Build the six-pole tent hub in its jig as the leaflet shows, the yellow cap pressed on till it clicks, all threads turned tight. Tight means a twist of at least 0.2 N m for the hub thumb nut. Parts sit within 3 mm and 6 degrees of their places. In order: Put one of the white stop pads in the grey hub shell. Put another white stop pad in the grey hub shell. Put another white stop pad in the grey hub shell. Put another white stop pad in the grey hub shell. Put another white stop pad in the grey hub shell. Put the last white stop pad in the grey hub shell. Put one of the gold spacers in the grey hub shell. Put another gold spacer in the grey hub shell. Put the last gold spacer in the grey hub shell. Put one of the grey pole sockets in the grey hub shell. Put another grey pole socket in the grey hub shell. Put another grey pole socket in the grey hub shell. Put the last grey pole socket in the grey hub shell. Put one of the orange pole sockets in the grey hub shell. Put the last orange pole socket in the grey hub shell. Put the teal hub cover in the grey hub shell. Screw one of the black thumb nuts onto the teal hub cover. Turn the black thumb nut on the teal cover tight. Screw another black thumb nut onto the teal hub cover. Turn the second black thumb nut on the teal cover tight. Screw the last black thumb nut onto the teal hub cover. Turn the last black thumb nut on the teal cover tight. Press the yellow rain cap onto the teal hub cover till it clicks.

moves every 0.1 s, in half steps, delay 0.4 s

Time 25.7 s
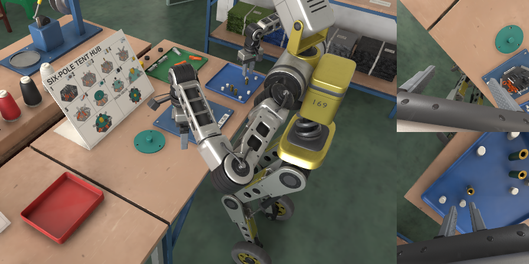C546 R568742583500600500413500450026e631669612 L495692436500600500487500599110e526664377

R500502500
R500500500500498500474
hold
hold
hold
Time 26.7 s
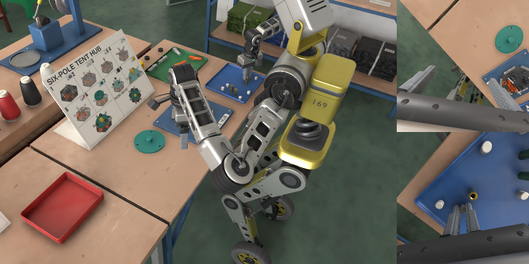C546 R568746583500600500414500450013e631670612 L495692436500600500487500599110e526664377

R472426478e467480508
R445448459
R427474445
R417492439
R414500436
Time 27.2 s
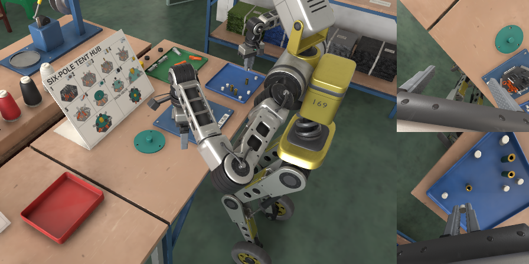C546 R566729582500600500414500450013e630666613 L495691436500600500487500599110e526664377

R412500435e381502481
R412500435e388498473
R414500436
R414500436
R414498436
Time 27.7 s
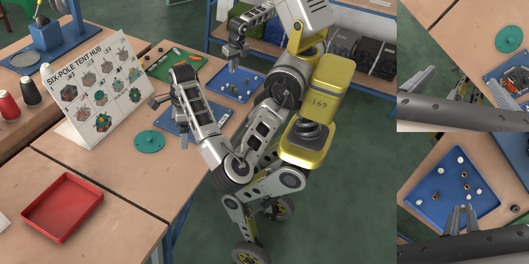C546 R544726565501600500414501450013e598666612 L495692436500600500487500599110e526664377

R414500436
R414500436
R414500436
R413502437
R418512442
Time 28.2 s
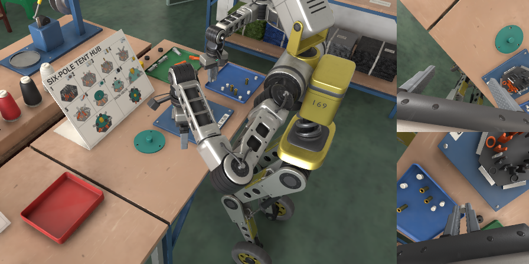C546 R520726547501600500414501450013e570667598 L495692436500600500487500599110e526665377

R430524449
R456546470
R482562491
R496554500
R499536502
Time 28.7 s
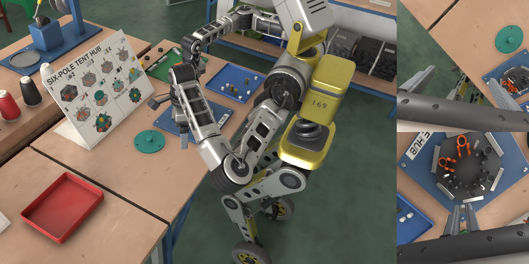C546 R498728530501600500414501450013e552669577 L495692436500600500487500599110e526665377

R500518500
hold
hold
R504506501500502500500
R506512502
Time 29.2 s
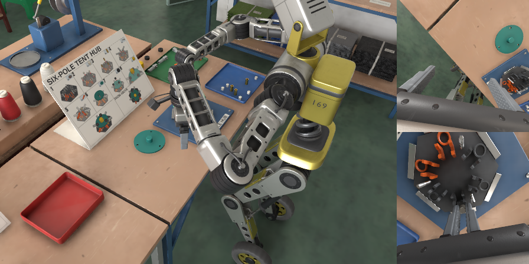C546 R496740528500600500414500450013e551675573 L495692436500600500487500599110e526665377

R506514502
R502514501
hold
hold
R500502500502500501510
hold
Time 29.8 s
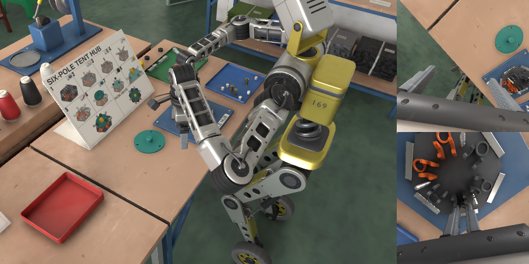C546 R496742529500600500413500450013e552676574 L495692436500600500487500599110e526665377

hold
hold
R500500500
R500484500
R502460501498500499503
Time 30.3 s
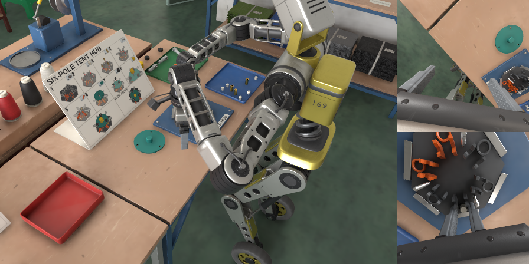C546 R496742529500600501413500450022e552676574 L495692436500600500487500599110e526665377

R509434506498504499500
R519422516500510500500
R544444537500522500500
R566476556500532500500
R579496566500536500500
R581500567501538498500
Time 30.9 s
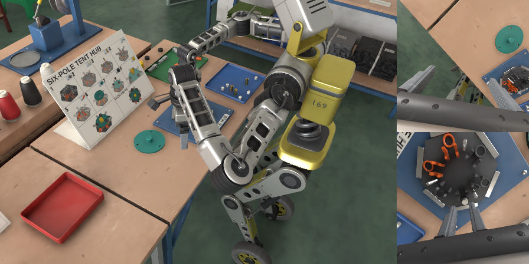C546 R500728531500600500411500455026e553670578 L495692436500600500487500599110e526665377

R581502567501538498500
R579502566499538497500
R581502567499538497500
R582502565501538498500
R578504563500538500500
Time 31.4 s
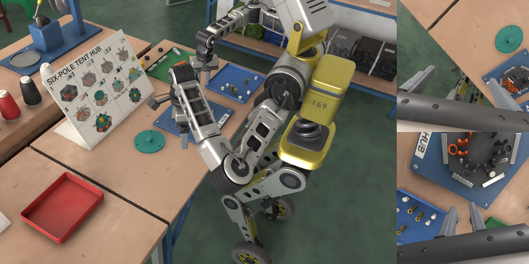C546 R519726547499600501401499485026e570668598 L495692436500600500487500599110e526665377

R573512561500534500500
R553534545501524498500e569504521
R531554525501514498500
R513550510501506498500
R503536503
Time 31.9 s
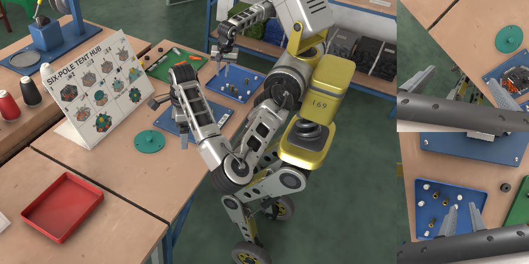C546 R540728565499600500402499520026e596668611 L495692436500600500487500599110e526665377

R500518500
R500506500500500500500
hold
hold
R500514500
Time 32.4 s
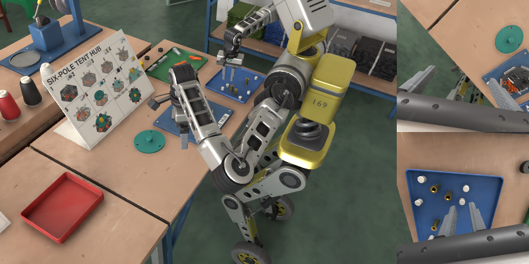C546 R544738569500600500403500526026e600672612 L495692436500600500487500599110e527664377

R503528499
R503532499
R502528501
R500520500
R500512500
hold
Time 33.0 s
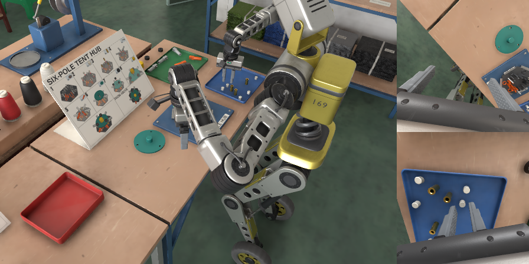C546 R544743568500600500403500526026e600674611 L495692436500600500487500599110e526664377

hold
R500500500500500500474
hold
hold
hold
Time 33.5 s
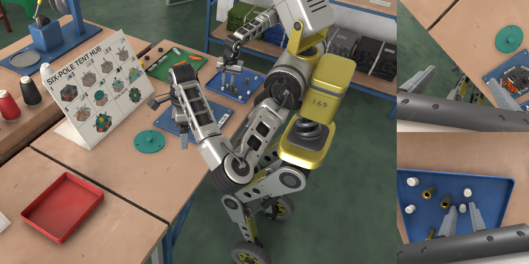C546 R544746568500600500403500526026e600675611 L495692436500600500487500599110e526664377

R500498500
R500482500
R500462500
R500438500
R497422497498502499500
R482428476498504499500
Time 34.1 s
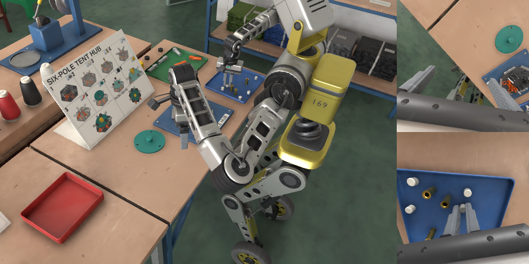C546 R544745568500600500403500526012e600675611 L495692436500600500487500599110e526664377

R463444453500508500500e441474487
R446470436500512500500 L498500499
R437490425500514500500
R435500420500516500500
R435502420500516500500
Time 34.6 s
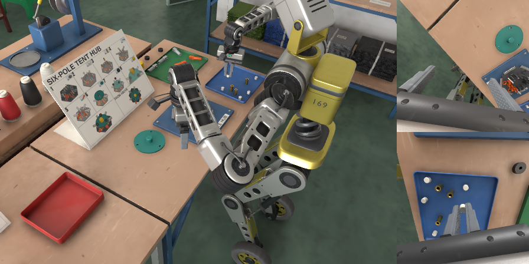C546 R542728565500600500404500528012e595667611 L495692436500600500487500599110e526664377

R435500420499514502500
R437502421499514502500
R441512427499514502500
R447526438499512502500
R467544463499508502500
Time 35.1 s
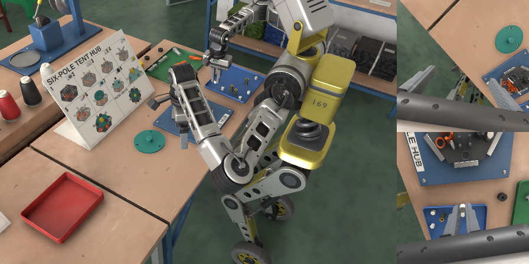C546 R525726544501600500409501541012e569668597 L495691436500600500487500599110e526664377

R488558487
R499550497
R500534500
R500516500
hold
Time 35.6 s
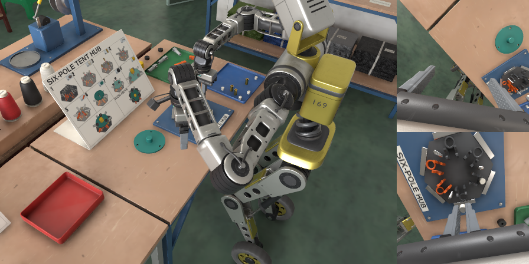C546 R512733529500600500414500551012e558674584 L495692436500600500487500599110e526664377

R499500502
hold
hold
hold
R500506500
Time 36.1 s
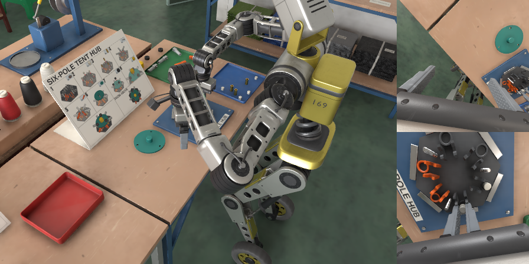C546 R512739528500600500414500550012e558676584 L495692436500600500487500599110e526664377

R500512500501498498500
R500514500
R500512500
hold
hold
hold
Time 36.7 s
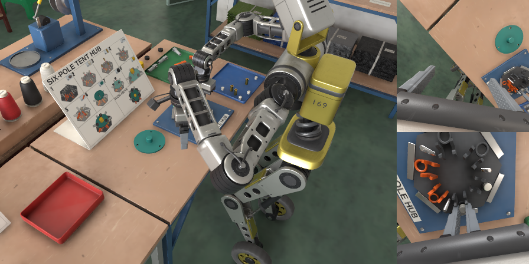C546 R512741529501600500413501550012e558677583 L495692436500600500487500599110e526664377

R500502500500500500511
hold
hold
hold
R500490500
R500472500
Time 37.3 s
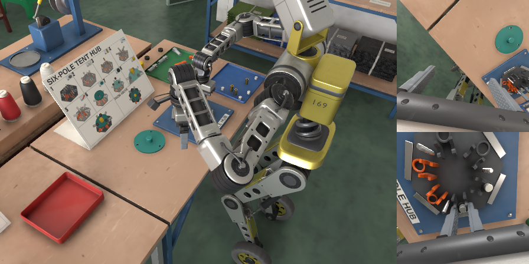C546 R512742529501600500413501550023e558677583 L495692436500600500487500599110e526664377

R505448504
R513426511500500500503
R533434526
R559464547
R578488563
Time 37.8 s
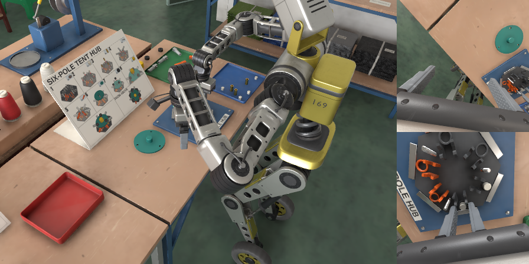C546 R512736529501600500413501550023e558674584 L495692436500600500487500599110e526664377

R583498567
R583500567
R583502567e594492557
R583502567e600486551
R583502567e608490543
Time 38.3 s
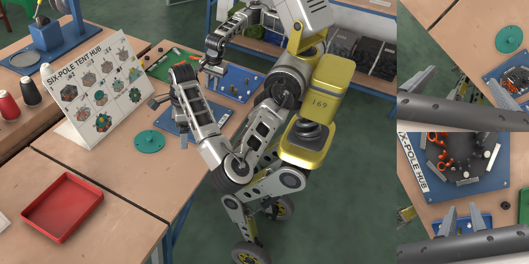C546 R530727544500600500413500550026e572669599 L495692436500600500487500599110e526664377

R583502567
R583500567
R583500567
R583500567
R581502567
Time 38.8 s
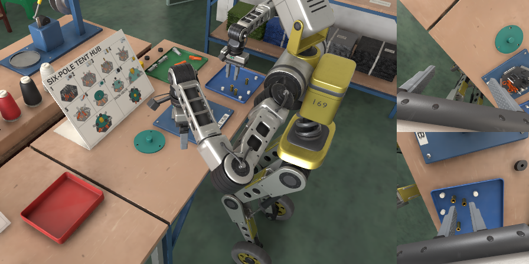C546 R551727561500600500413500550026e601667612 L495692436500600500487500599110e526664377

R581504567502502501500
R568518555
R546542536
R524550520
R510542508
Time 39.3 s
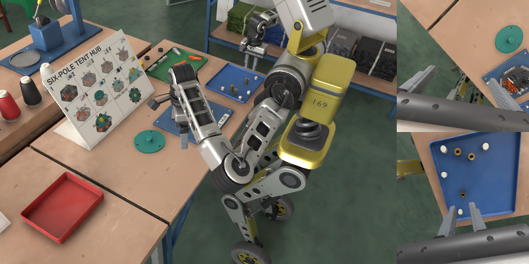C546 R573727579500600500413500550026e638665611 L495692436500600500487500599110e526664377

R501526503
hold
hold
hold
R501514498
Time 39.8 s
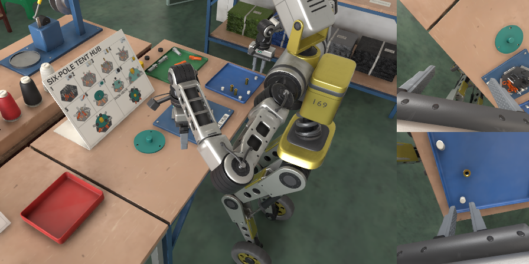C546 R580738585500600500414500550026e646665608 L495692436500600500487500599110e526664377

R499530497
R499536497
R500532500
R500522500498500499500
R500512500
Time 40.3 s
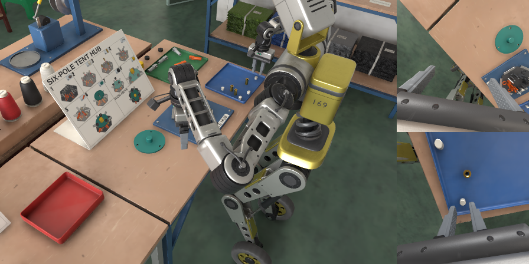C546 R580741584500600500414500550026e645666608 L495692436500600500487500599110e526664377

hold
hold
R500500500500500500474
hold
hold
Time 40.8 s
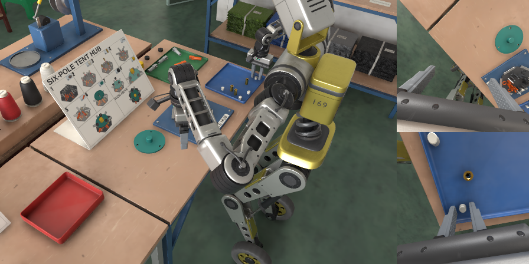C546 R580746584500600500414500550026e643667609 L495692436500600500487500599110e526664377

hold
R500496500
R500480500
R500458500
R500432500
R494416493
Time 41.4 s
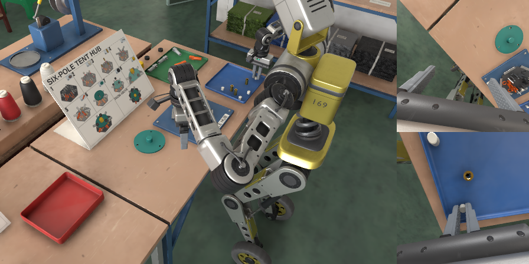C546 R580746584500600500414501550012e643667609 L495692436500600500487500599110e526664377

R474428473
R449450450e420500528
R432474434e382502533 Le501506503
R424492427e365502526
R423500424e358510510
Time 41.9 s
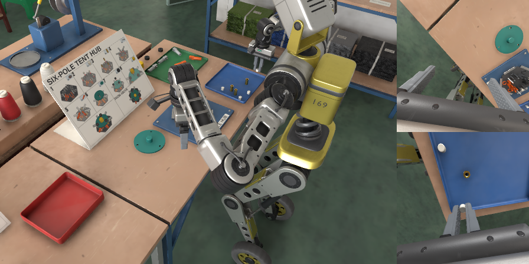C546 R579730583500600500414500551012e644665609 L495691436500600500487500599110e526664377

R421500423e360508496
R421502421
R421500423
R423500424
R423500424
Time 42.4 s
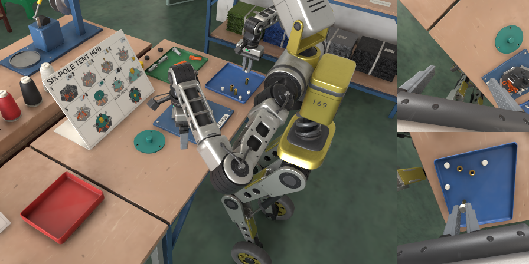C546 R559725564501600500414501550012e607666613 L495691436500600500487500599110e526664377

R421500421
R421500423
R421500423
R421500423
R421500423
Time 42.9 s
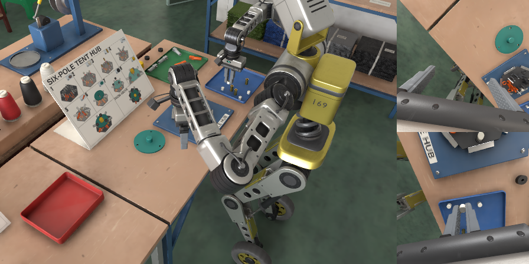C546 R538725543501600500414501551012e575668601 L495691436500600500487500599110e526664377

R420500425
R420500425
R422502426
R425510429
R432522439
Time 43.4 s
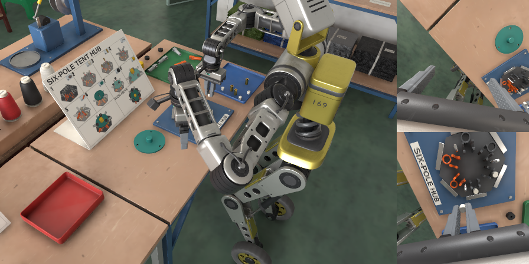C546 R517725521501600500414501551012e554669579 L495692436500600500487500599110e526664377

R456544463
R482562486
R494556500
R497538501
R499518502
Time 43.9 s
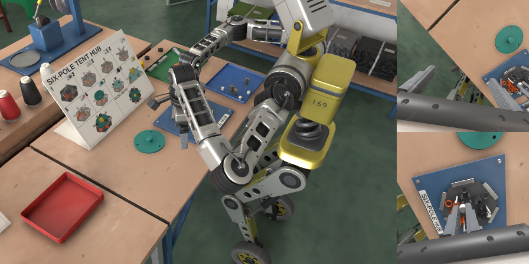C546 R498729502501600500414501551012e544671556 L495692436500600500487500599110e526664377

hold
R499500502
hold
hold
R500506500500498500500
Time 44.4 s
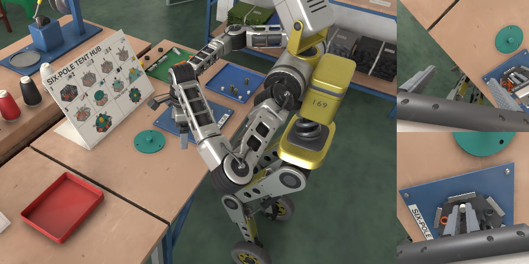C546 R496739501500600500414500550012e545676555 L495692436500600500487500599110e526664377

R501512503
R501514503
R500512500
R500508500
R500504500
hold
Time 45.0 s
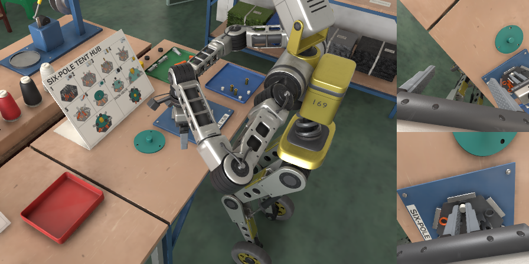C546 R497741502500600500413500550012e545677555 L495692436500600500487500599110e526664377

hold
R500500500502500501511
hold
hold
hold
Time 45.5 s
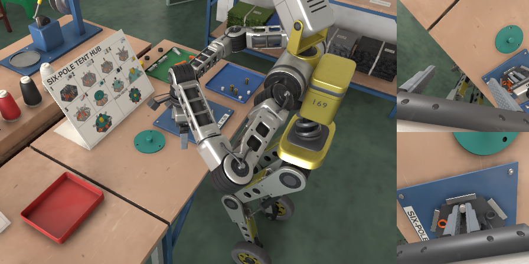C546 R496742502500600500413500550012e545677554 L495692436500600500487500599110e526664377

R500496500
R500482500
R501464503
R505440509500502500503
R514426519500506500500
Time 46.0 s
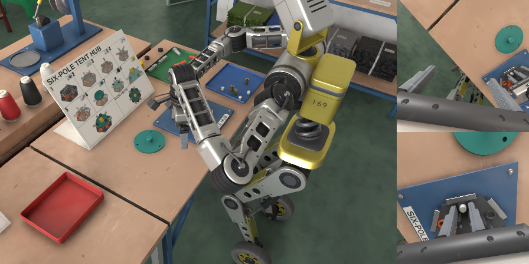C546 R496742502500600500413500550023e545677554 L495692436500600500487500599110e526664377

R532446543499512497500
R549476571499518497500
R557494585500520500500
R560498586500520500500
R561500585501522498500 L500500500
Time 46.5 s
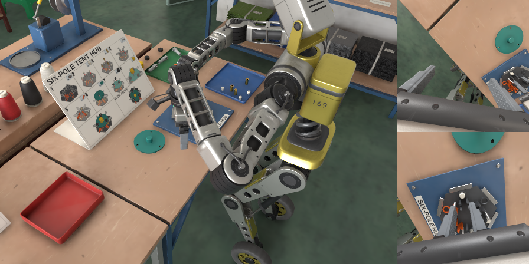C546 R500728507500600500416500554026e546670562 L495692436500600500487500599110e526664377

R561502585501522498500
R560502586501522498500
R560502586501522498500
R561502585501522498500
R561502585498522499500
